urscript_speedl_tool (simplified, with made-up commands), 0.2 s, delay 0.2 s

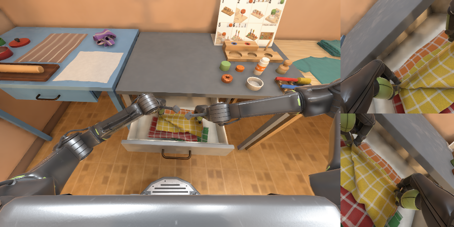R 143 549 339, 0 100 -6, -11 6 99, 0, tips 22 62 116, 22 74 128, 5 40 120, -10 43 56, -22 42 51. L -46 550 384, 0 100 -3, -19 -3 -98, 0, tips 9 -41 124, 18 -48 125, 6 -45 63, -10 -43 56, -22 -42 51. Base. Head 0 54. Camera 1308, 0 81 58, 100 0 0

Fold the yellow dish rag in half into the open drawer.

right: speedl(in_tool([0.001, 0.000, 0.003, 0.00, 0.00, 0.00]), a=5)
right: rq_move(255)
right: set_thumb([0.000, 0.000, 0.000])
right: set_index([0.000, 0.000, 0.000])
right: set_middle([0.000, 0.000, 0.000])
right: set_ring([0.000, 0.000, 0.000])
right: set_little([0.000, 0.000, 0.000])
left: speedl(in_tool([0.000, 0.000, 0.000, 0.00, 0.00, 0.00]), a=5)
left: rq_move(255)
left: set_thumb([0.000, 0.000, 0.000])
left: set_index([0.000, 0.000, 0.000])
left: set_middle([0.000, 0.000, 0.000])
left: set_ring([0.000, 0.000, 0.000])
left: set_little([0.000, 0.000, 0.000])
set_base([0.000, 0.000, 0.00])
set_head([0.00, 0.00])
